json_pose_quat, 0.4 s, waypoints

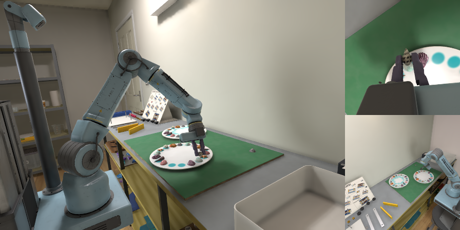R 491 -116 912, -15 -49 -86, -96 29 0, 18. Camera 58 -699 1221, 46 86 -20, 87 -49 -9
{"arm": {"position": [0.491, -0.116, 0.912], "rotation": [0.215, 0.576, -0.772, 0.159], "gripper": 0.018}}

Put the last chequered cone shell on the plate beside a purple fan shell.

{"arm": {"position": [0.430, -0.074, 0.891], "rotation": [0.234, 0.492, -0.827, 0.137], "gripper": 0.010}}
